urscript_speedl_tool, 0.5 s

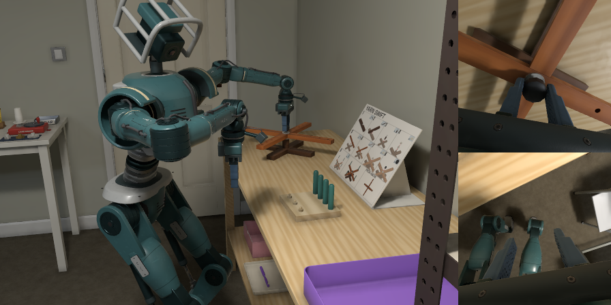R 1 487 1258, 0 100 1, -3 1 -100, 58. L 245 542 2040, 1 100 -1, -37 0 -93, 33. Base. Camera 659, -1 31 95, 100 3 0

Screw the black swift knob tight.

speedl(in_tool([0.000, 0.000, 0.000, 0.00, 0.00, 0.00]), a=5) # right
rq_move(121) # right
speedl(in_tool([0.000, 0.001, 0.001, 0.00, 0.00, 2.18]), a=5) # left
rq_move(252) # left
set_base([0.000, 0.000, 0.000])
